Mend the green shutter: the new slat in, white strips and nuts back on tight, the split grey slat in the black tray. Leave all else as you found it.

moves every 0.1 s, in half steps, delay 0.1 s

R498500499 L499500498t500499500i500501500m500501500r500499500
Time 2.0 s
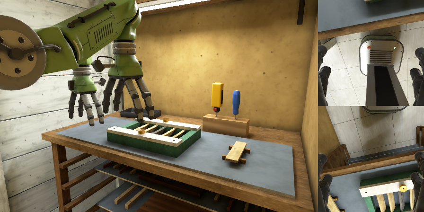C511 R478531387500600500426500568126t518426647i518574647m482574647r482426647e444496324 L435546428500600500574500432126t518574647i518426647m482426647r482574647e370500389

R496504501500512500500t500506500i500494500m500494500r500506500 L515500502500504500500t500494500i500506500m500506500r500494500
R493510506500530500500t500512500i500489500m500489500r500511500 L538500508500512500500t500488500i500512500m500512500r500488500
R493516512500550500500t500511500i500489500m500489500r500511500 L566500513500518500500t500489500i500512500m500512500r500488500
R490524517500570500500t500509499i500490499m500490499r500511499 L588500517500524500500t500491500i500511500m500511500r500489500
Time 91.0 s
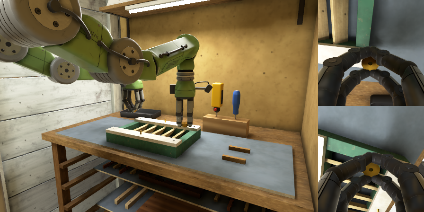C511 R520551428501600501491501400000t519498646i518505646m482507647r482494647e475498365 L472551486500600500407500536000t519503646i518495646m482494646r482503646e415504436

R416502505500400500500e476512480 L577502464499430498500e544480502
R417500506500400500500e478504479 L579500464501428498500e525484501
R414506505499398502500 L577504462501428498500
R417502506501400502500 L576500467499432498500
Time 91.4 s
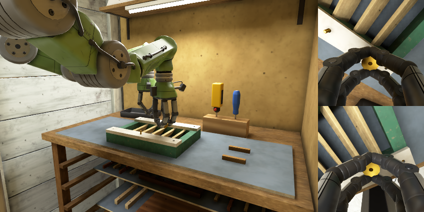C511 R503552429501600500561499421000t519498646i518505646m482507647r482494647e469500360 L489552478499600500401499485000t519503646i518495646m482494646r482503646e425502437

R421502507500404500500 L571502470499436498500
R433502506500418500500 L557502474501448498500
R449502504499440502500 L540500481501462498500
R471500500501466502500 L518498489499480498500
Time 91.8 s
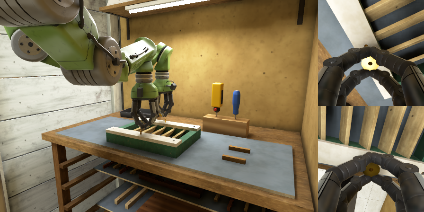C511 R486553431502600500598499479000t519498646i518505646m482507647r482494647e467498356 L504552472499600500418499442000t519503646i518495646m482494646r482503646e436500437

R489498499 L503498497499494498500
hold
hold
hold
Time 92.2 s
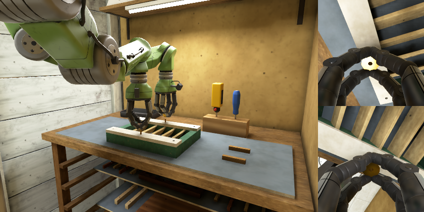C511 R483553431501600501600499494000t519498646i518505646m482507647r482494647e466498356 L507552471500600500424500435000t519503646i518495646m482494646r482503646e438500437

hold
R499500498
Re502526508
Re502526506 Le501498502
hold
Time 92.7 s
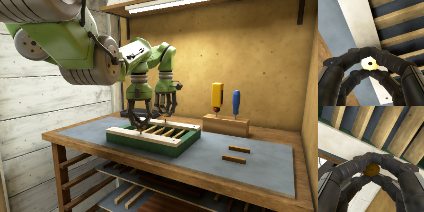C511 R483553431501600501600499494000t519498646i518505646m482507647r482494647e466499356 L507552471500600500424500435000t519503646i518495646m482494646r482503646e438500437

hold
hold
R498502501498474501500 L498504499500474500500
R499504502498450501500 L495506497500448500500
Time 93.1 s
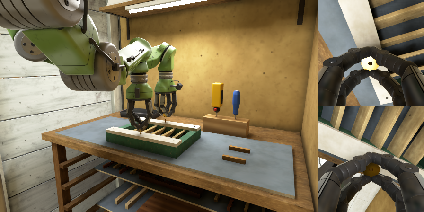C511 R483553431501600501600499493000t519498646i518505646m482507647r482494647e466501356 L507552471500600500424500435000t519503646i518495646m482494646r482503646e438499437

R499504502500446500500 L496506499500446500500
R498506501500458500500 L498508499502456499500
R498508501500476500500 L498510499501474498500
R498512499 L498514499
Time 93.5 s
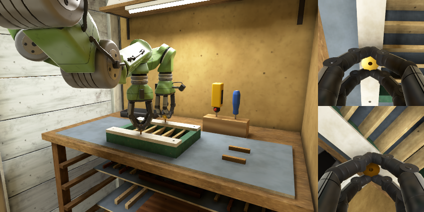C511 R483554432500600500596500528000t519498646i518505646m482507647r482494647e467500357 L506554471500600500451500413000t519503646i518495646m482494646r482503646e438501437

R497514497 L498514501500500500500
R499516496500508500500 L500514500500510500500
R499510498500550500500 L500508500500550500500
R498502501500596500500 L498504501500594500500t500497499i500505498m500504498r500495498
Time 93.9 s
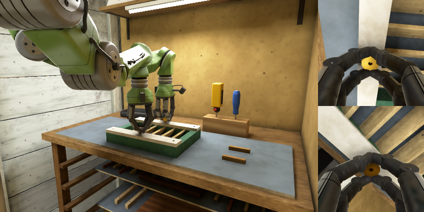C511 R483557431500600500596500530000t519498646i518505646m482506646r482495646e467501356 L506558471500600500453500412000t519503646i518495646m482494646r482503646e437503437

R499500498500616500500 L498502501500618500500m500504498r500494497
R499500498500620500500 L498502499500622500500t499496498i500506497m500505498r500493497
R498500499499622498500 L498502499501624502500t499496498i500507497r500492497
R498498499499622498500 L498502499501624502500
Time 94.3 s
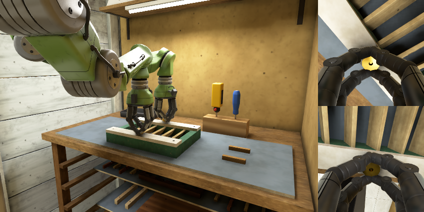C511 R483558431500600500589500454000t519498646i518504646m482505646r482496646e467505357 L506558471500600500405500470000t519503646i518495646m482495645r482504646e437501437

R498498499500622500500 L498502499500624500500t499496498r500491496
R498500499500622500500 L498502499500622500500r500492496
R498500499500620500500 L498502499501622502500
R498500499500620500500 L499502498501624502500
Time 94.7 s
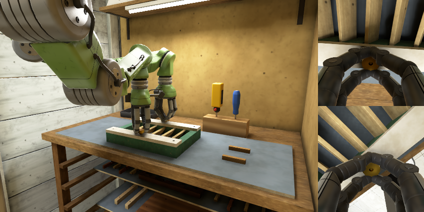C511 R483558431500600500518500402000t520498646i518504646m482505646r482496646e467509357 L506558471500600500417500556000t519502646i518495646m482495646r482504646e437499437

R498500499500622500500 L499502498500624500500
R498500499499622498500 L498502499500624500500
R498498499500620500500 L498502499500622500500
R498498499500620500500i500494497m500492497 L498502499501624502500
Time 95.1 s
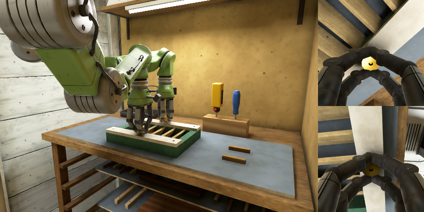C511 R483558431500600500435500424000t520497646i518504646m482505646r482496646e467514358 L507558471500600500493500600000t519502646i518495646m482495646r482504646e437497437

R498500499500622500500 L498502499501624502500
R498500499500622500500 L498502499500622500500e502476501
R498500499500622500500m500493497 L497502497500622500500
R499500498500620500500e502506508 L498502499500624500500
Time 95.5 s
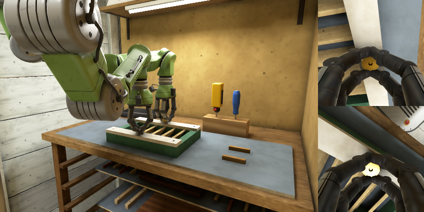C511 R483558431500600500400500504000t520497646i518504645m482505646r482496646e467518359 L507558471500600500574500568000t519502646i518495646m482495646r482503646e437493437

R499500498500620500500 L498502499500622500500
R498500499500622500500e501498504 L498502499500622500500e501494502
R498500499500622500500e501494502 L498502499501622502500e501504502
R498500499500620500500 L498502499501622502500e502486501
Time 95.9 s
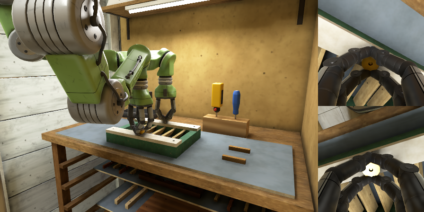C511 R483558431500600500441500581000t520497646i518504645m482505646r482496646e467519360 L507558471500600500599500484000t519502646i518495646m482495646r482503646e437490437

R498500499500620500500 L496502499500620500500
R498500501500622500500t499504498 L496502499500620500500e501492502
R498498501500622500500t499499499i500499499m500498498r500502498e502512508 L498500501500622500500t499501499i500503498m500501498r500497498e501506502
R498498499500612500500t499491500i500507500m500506500r500493500 L498500501500614500500t499509501i500494500m500493500r500507500
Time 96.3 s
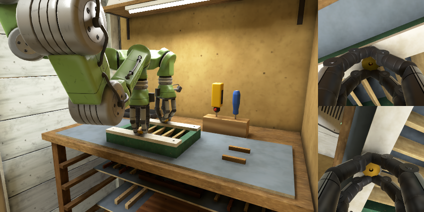C511 R483558431500600500527500596000t520497646i518504645m482505646r482496646e467521361 L507558471500600501549500413000t519502646i518495646m482495646r482503646e437488437

R498498499500572500500t499486501i500513502m500512501r500487501 L498500501500572500500t499515501i500488500m500488501r500513500
Rt499486501i500514502m500512501r500486502 Lt500515501i500487501m500487502r500514501
Ri500512501m500511500r500487501 L498498499500504500500t500511500i500489501m500490501r500513501
Rt500497500i500505500m500504500r500494500 Lt500504500i500495500m500496500r500505500
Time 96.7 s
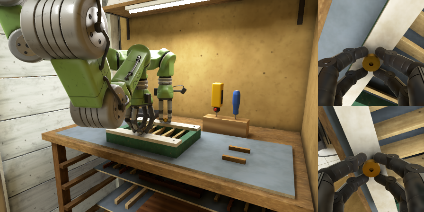C511 R483558431500600499573501569013t518485647i518514647m482515647r482486646e468522361 L507558471500600500497501400013t518516646i518486646m482485646r482514646e437488437

Ri500501500r500499500 Lt500499500i500499500m500499500r500501500
Ri500499500m500499500 Lt500498500
hold
R500498500500476500500r500501500 L499498498500474500500r500499500
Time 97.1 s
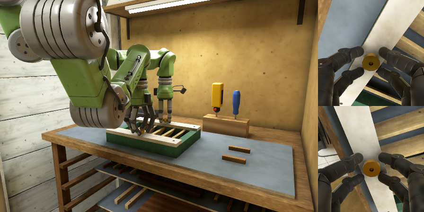C511 R483558431500600499572501569021t518481647i518519647m482519646r482481647e468522361 L506558471500600500496500400021t518518646i518482646m482481646r482519646e437488437

R500496500500432500500 L499496498500428500500
R499496498500400500500 L498494499500396500500
R498496499500388500500 L498494499500384500500
R498496499500388500500 L498496499500382500500
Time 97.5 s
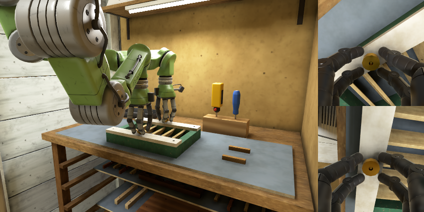C511 R483557431500600499527501596021t518481647i518519647m482518646r482482647e468520361 L506558471500600500550500413020t518518646i518482646m482482646r482518646e437489437

R498498499500388500500 L500496500502384499500
R499498498500388500500 L498498501502384499500
R500498500501388502500 L498500499499382498500
R498498501501388502500 L498500499499382498500
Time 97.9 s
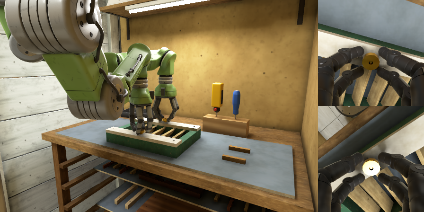C511 R483557431500600499447501585021t518481647i518519647m482518646r482482647e467517360 L507557471500600500598500482020t518518646i518482646m482482646r482518646e437493437

R498500499500388500500 L498498499500382500500
R498500499500388500500 L498498499500384500500
R498498499500388500500 L499498498500384500500
R499498498500388500500 L500498500500384500500
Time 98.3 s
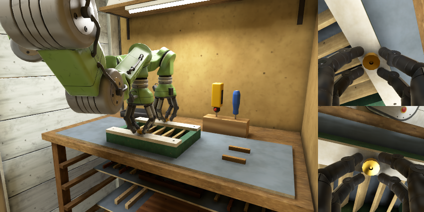C511 R483557431500600499401500517021t518481647i518519647m482518646r482482647e467514359 L506557471500600500577500564020t518518646i518482646m482482646r482518646e437496437

R499498498500388500500 L499498498500384500500
R499498498500388500500 L498498499500382500500
R498498499500388500500 L498498499500382500500
R498498501502388499500 L498498501502384499500e500504500
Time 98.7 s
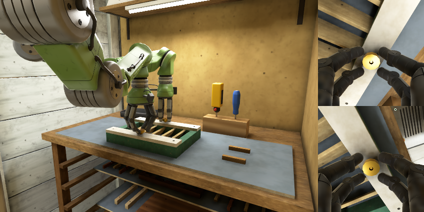C511 R483557431500600499421500438021t518481647i518519647m482518646r482482647e467510358 L507557471500600500500500600020t518518646i518482646m482482646r482518646e437499437

R498500499501386502500 L498498499502384499500
R499500498500388500500 L498498499500384500500
R499500498500388500500 L498500499499382498500
R498498499500388500500 L498498501499382498500
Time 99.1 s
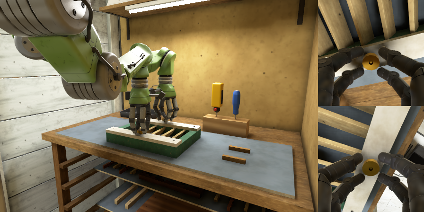C511 R483557431500600499493499400021t518481647i518519647m482518646r482482647e467506357 L506557471500600500424499565020t518518646i518482646m482482646r482518646e437501437

R498498499500388500500 L498500499500384500500
R498500499501388502500t500505500i500495500m500495500r500505500 L498498499500384500500t500496500i500504500m500505500r500496500
R500502500501388502500 L499500498500382500500
R500502500502388499500t500505500i500495500r500505500 L498502499500382500500t500496500i500505500m500505500r500496500
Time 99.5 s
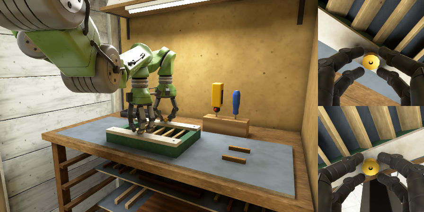C511 R483557431500600499569500428016t518484647i518517647m482516646r482484647e467502357 L506557471500600500401500484017t518516646i518483646m482483647r482516646e438503437

R498500499502388499500t500505500i500495500m500495500r500505500e500502500 L498500501502384499500t500496500i500505500m500505500r500495500e501506502
R498500499500414500500t500505500i500495500m500495500r500505500 L498500499502410499500t500496500i500505500m500505500
R498500499500458500500t500505500i500495500m500495500r500505500 L498500499499456498500t500496500i500505500m500505500r500495500
R499500498500488500500t500505500i500495500m500495500r500506500 L499498498499488498500t500496500i500505500m500505500r500495500
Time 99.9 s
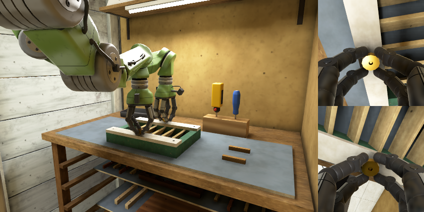C511 R483558431500600500599500489005t518490647i518511647m482511647r482489647e467502356 L506558471499600500437500422006t518511646i518489647m482489647r482511646e438504437

Rt500500499i500494500m500495500r500506500 Lt500496500i500505500m500505500r500495500
Rt500502499i500497499m500497500r500503499 Lt500495500i500505500m500505500r500495500
R499498498500528500500t500505498i500494497m500496498r500506497 L498498499500528500500t500499500i500502499m500502499r500498499
R498498499500576500500t500509497i500491495m500492496r500510495 L498500499500574500500t500495498i500508497m500508497r500492497
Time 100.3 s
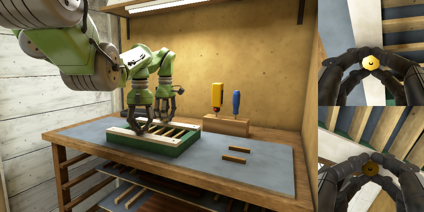C511 R483558431500600500599500489000t519491647i518507647m482507647r482492647e467501356 L507557471500600500437500423000t518507647i518493647m482493647r482508647e438505437

R498498499500610500500i500492496 L498500499500608500500t500492496i500513494m500513494r500487494
R499498498499620498500t500508497i500492497m500491496 L498498499500620500500t500490496i500516493m500515493r500485493
R500498500499620498500i500490496m500490495r500511495 L498498499501622502500t500491496i500515493
R500498500499620498500t500509496i500489495m500489495r500512494 L498498499501622502500
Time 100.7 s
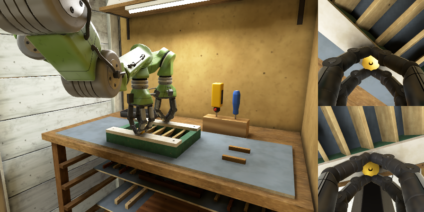C511 R483558431500600499562499422000t519493647i518506646m482506646r482494646e467505357 L506558471500600500401500490000t519505646i518493647m482495646r482506646e437504437

R499498498500622500500i500488494m500488494r500513494 L499498498500622500500
R499498498502622499500t499510496 L498498499500620500500
R500498500499620498500 L498498499500620500500
R500498500499620498500 L498498499500622500500
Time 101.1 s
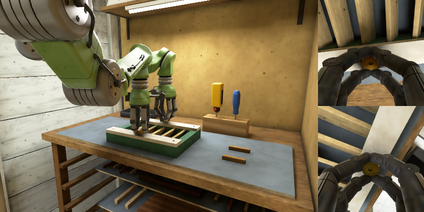C511 R483558431500600500478500403000t519494647i518505646m482506646r482494646e467509357 L506558471500600500430500571000t519505646i518494647m482495646r482506646e437502437

R499498498500622500500m500487494r500513494 L498498499500622500500
R499498498500622500500 L498498499500622500500
R499498498499622498500 L498498499501622502500
R499498498499622498500 L498498499501620502500e502480501
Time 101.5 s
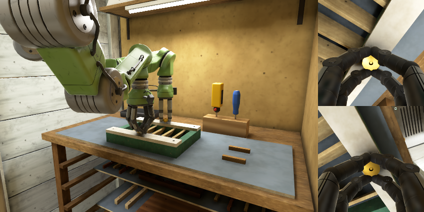C511 R483558431500600500410500457000t519494647i518506646m482507646r482495646e467513358 L506558471500600500513500599000t519505646i518494647m482495646r482506646e437500437

R499498498500622500500i500487494 L498498499500620500500
R499498498500620500500 L498498499500622500500
R499500498500620500500 L498498499500622500500
R500500500500620500500e502508506 L498498499500622500500e501494502
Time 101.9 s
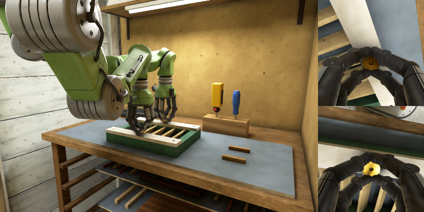C511 R483558431500600500410500544000t519494647i518506646m482507646r482495646e467517359 L506558471500600500586500552000t519505646i518494647m482495646r482506646e437496437

R499498498500622500500 L498498499500622500500
R499498498499622498500 L500498500500622500500
R500500500499620498500 L500498500500620500500e502472501
R500500500500622500500 L498498499500620500500
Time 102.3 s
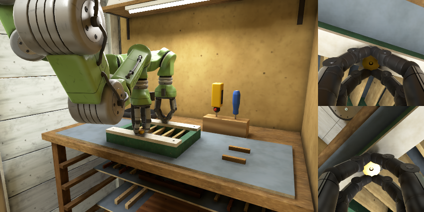C511 R483558431500600500478501598000t519494647i518506646m482507646r482495646e467520360 L507558471500600500594500465000t519505646i518494647m482495646r482506646e437494437

R499498498500622500500 L498498499500622500500
R499498498499620498500 L499500498500622500500
R500498500499620498500t500504498i500494498m500493498r500506498 L498498499500620500500t499494496i500512494m500511494r500488494
R499498498500622500500t500499500i500501500m500501500r500499500 L498496499500620500500t499501498i500503497m500502497r500497497
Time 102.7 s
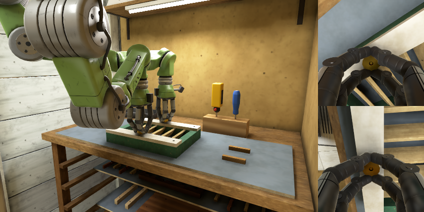C511 R483558431500600499563500578000t519494647i518506646m482507646r482495646e468523361 L506558471500600501531501405000t519505646i518494647m482495646r482506646e437490437

R499498498502594499500t500494500i500507500m500506500r500494500 L499498498500594500500t500510501i500492500m500491500r500508500
R499498498502546499500t500490500i500513501m500511500r500488500 L498496499500548500500t500512501i500488500m500487500r500511500
R499498498500512500500t499488499i500515500r500486500 L498496499t500512501i500488501m500487501r500511501
Rt499492499r500487500 Lt500506500m500490501
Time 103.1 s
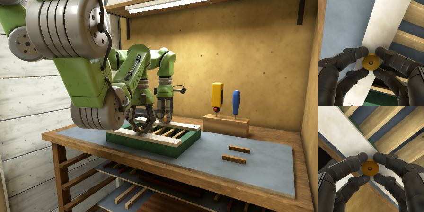C511 R483558431500600500594500534011t519486647i518514647m482514646r482488646e468523361 L506558471500600501477501403013t519515646i518486646m482487646r482514646e437488437

Rt500497500i500503500r500495500 Lt500501500i500498500m500497500r500503500
Rt500501500i500499500r500501500
R498498501500474500500 L500498500500472500500m500501500
R498496499500426500500t500501500r500502500 L498496499500424500500
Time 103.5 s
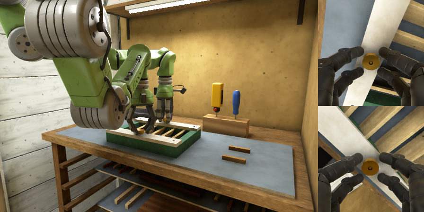C511 R483558431500600500593500536022t518482646i518519646m482518647r482481646e468523361 L506558471500600500479501402020t519518646i518482647m482481646r482518646e437488437

R498496499500392500500 L498494499500392500500
R498496499500382500500 L498496499500382500500
R498496499500380500500 L499496498500380500500
R498498499500380500500 L498498499500378500500
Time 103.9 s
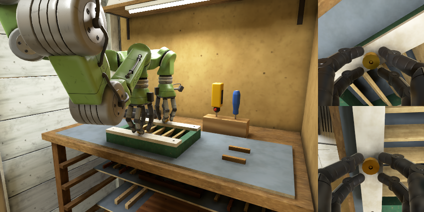C511 R483557431500600499541500591020t518482646i518519646m482518647r482482646e468520361 L507557471500600500554500416020t519518646i518482646m482482646r482518646e437490437

R498498499500380500500 L498498499502378499500
R498500499500380500500 L498500499502378499500
R498500499500380500500 L498500499500380500500
R498498499500380500500 L498498499499380498500
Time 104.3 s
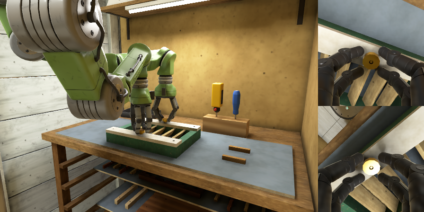C511 R483557431500600500455501589020t518482646i518519646m482518647r482482646e467517359 L506557471500600500600500491020t519518646i518482646m482482646r482518646e437494437

R498498501500380500500 L500498500501380498500
R498500501500380500500 L499498498502378499500
R499500498500382500500 L499498498500378500500
R499498498500380500500 L498500499500380500500
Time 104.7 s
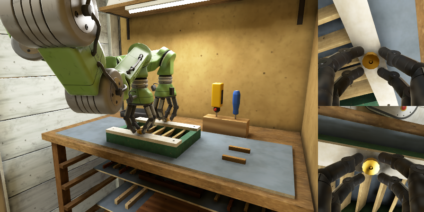C511 R483557431500600500402500521020t518482646i518519646m482518647r482482646e467514359 L507557471500600501569499572020t519518646i518482646m482482646r482518646e437497437

R498498499500380500500 L498500501500380500500
R498500499500380500500 L498498501500378500500
R498500499500380500500 L498498499499378498500
R498500499500380500500 L498500499499380498500
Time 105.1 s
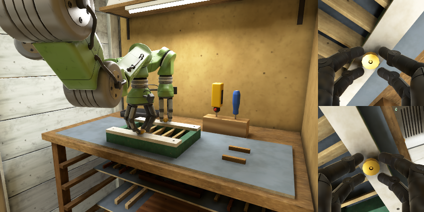C511 R483557431500600500423500437020t518482646i518519646m482518647r482482646e467510358 L506557471500600500486500599020t519518646i518482646m482482646r482518646e437500437

R498498499500380500500 L498498499500380500500
R498498499500380500500 L498498499500378500500
R499500498500380500500 L498500499500378500500
R498500499500380500500 L499500498500380500500
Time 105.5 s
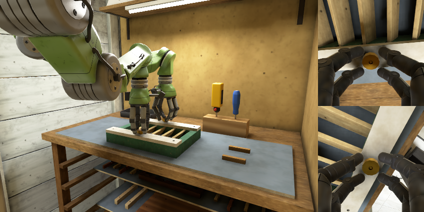C511 R483557431500600500501500400020t518482646i518519646m482518647r482482646e467506357 L506557471500600500414500551020t519518646i518482646m482482646r482518646e437502437

R498500501500380500500t500505500i500496500m500495500r500505500e499462498 L500500500500380500500t500495500i500505500m500504500r500496500e502504501
R498502501500380500500e499470498 L498502499502380499500
R498502499501382502500t500505500i500496500m500494500r500505500 L498500501502378499500t500495500i500505500m500505500r500496500e502504499
R498502499501380502500t500505500i500496500m500494500r500505500e500504500 L498502499499378498500t500495500i500505500m500505500r500496500e502502501
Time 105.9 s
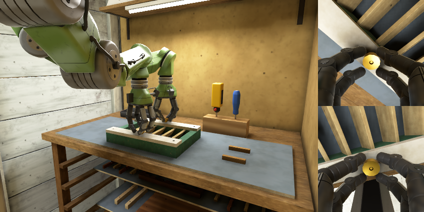C511 R483558431500600499578499438013t518486646i518516646m482514647r482486647e467500357 L506558471499600501406500465012t519514646i518486647m482485646r482515646e438504437

R499498498500406500500t500505500i500496500m500494500r500505500 L498498501499406498500t500495500i500505500m500505500r500496500
R499500498500454500500t500505500i500496500m500494500r500505500 L496502499500454500500t500495500i500505500m500505500r500496500
Rt500505500i500496500m500494500r500505500 Lt500495500i500505500m500505500r500496500
R498500499t500505500i500496500r500505500 Lt500495500i500505500m500505500r500496500
